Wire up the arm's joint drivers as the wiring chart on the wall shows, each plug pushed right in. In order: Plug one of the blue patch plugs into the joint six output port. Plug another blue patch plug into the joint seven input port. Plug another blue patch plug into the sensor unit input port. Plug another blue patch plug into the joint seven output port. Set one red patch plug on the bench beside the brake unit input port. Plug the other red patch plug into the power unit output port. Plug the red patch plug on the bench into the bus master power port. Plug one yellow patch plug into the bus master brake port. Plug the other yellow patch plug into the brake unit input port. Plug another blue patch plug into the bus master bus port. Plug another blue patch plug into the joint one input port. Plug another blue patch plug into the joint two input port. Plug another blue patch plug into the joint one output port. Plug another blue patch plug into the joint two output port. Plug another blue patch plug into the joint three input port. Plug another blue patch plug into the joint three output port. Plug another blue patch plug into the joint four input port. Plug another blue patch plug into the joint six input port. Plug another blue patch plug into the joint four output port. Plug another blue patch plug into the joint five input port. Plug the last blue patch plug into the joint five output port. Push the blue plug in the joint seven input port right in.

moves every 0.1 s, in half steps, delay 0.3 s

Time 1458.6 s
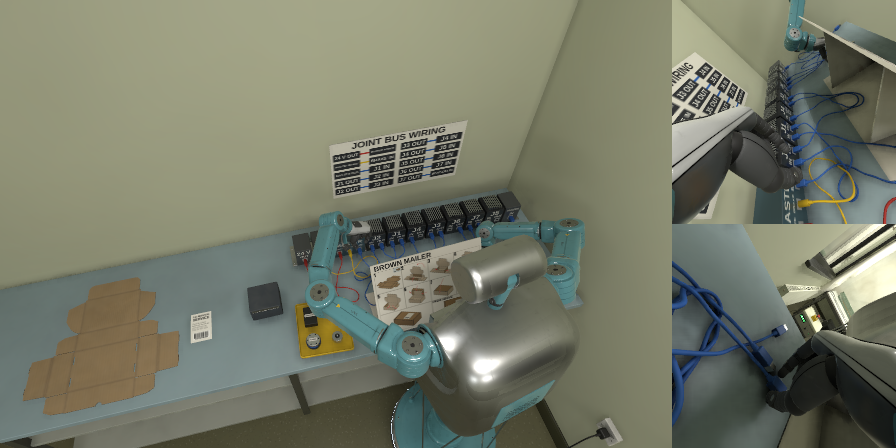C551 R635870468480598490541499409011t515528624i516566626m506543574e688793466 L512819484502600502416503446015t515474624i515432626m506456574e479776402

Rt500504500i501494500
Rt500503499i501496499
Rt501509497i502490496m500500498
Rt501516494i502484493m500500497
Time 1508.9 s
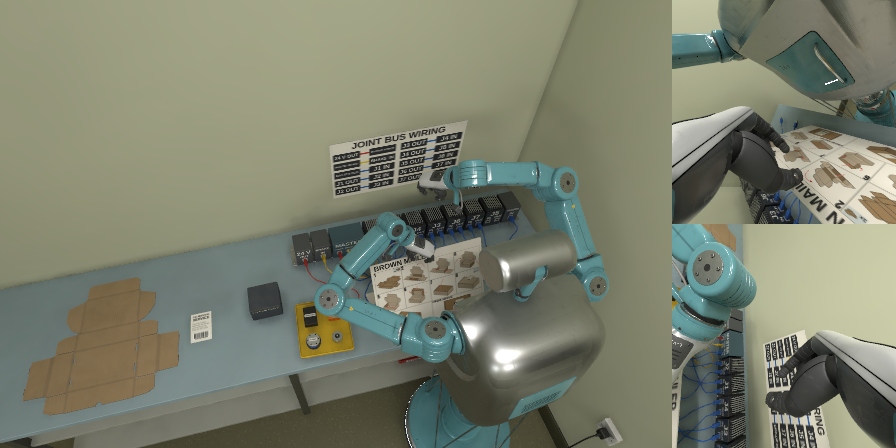C551 R564736466516594529419496558014t515526624i515567626m506543574e645718454 L560794444505597523403499524016t515475624i515431625m507456574e487773399

R490466469500514500500 L515518469502520497500
R494480484500508500500 L509510484501510498500
L503504495500504500500
L501502498
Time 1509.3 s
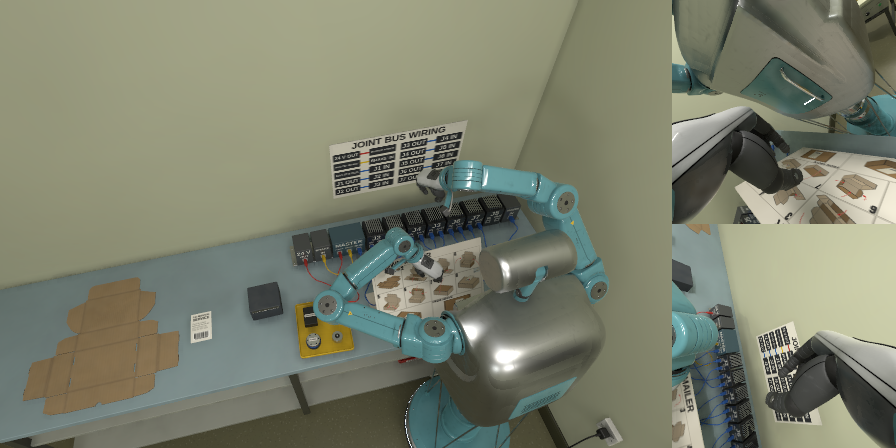C551 R561723454521595525431496573014t515526624i515567626m507543574e634709433 L566801432512596525411499546016t515475624i515431625m507456574e486778396

hold
hold
B500499496
B500494484
B500488467
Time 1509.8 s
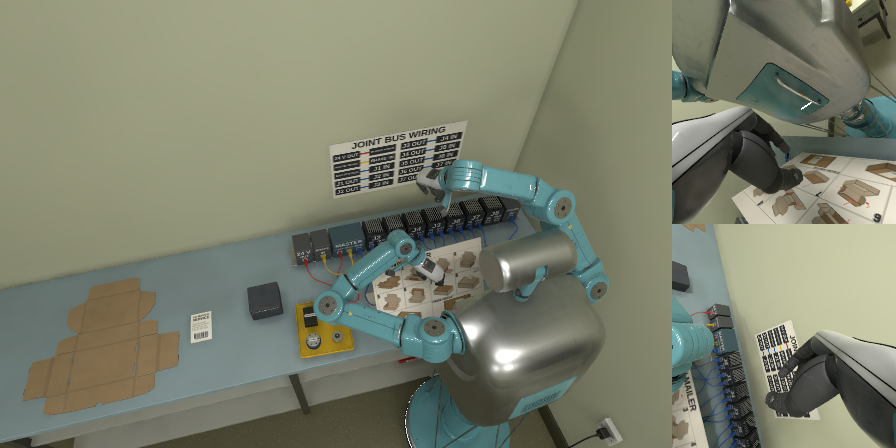C551 R560722452522595524433496574014t515526624i515567626m507543574e631710429 L567802431513596525413499549016t515475624i515431625m507456574e486779396

B500483452
B500480442
B500477436
B500477435
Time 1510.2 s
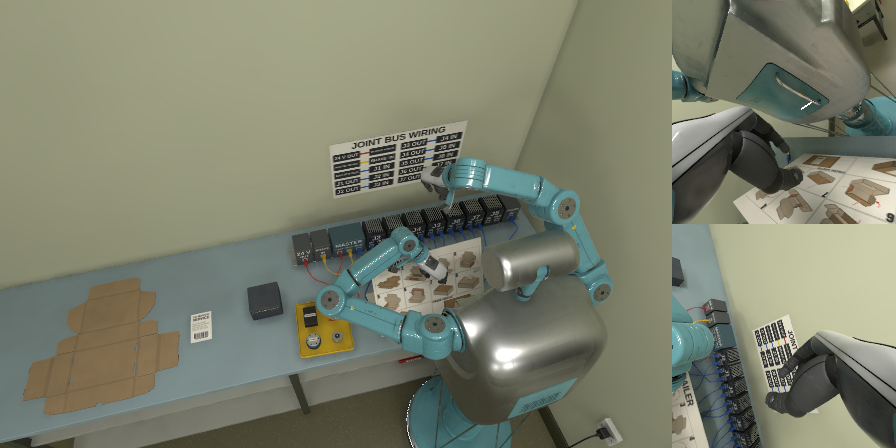C551 R566722456523594523437496577014t515526624i515567626m507543574e636710429 L571802434515596524416500554016t515475624i515431625m507456574e490779404

B500479440
B500483450
B500487463
B500493479
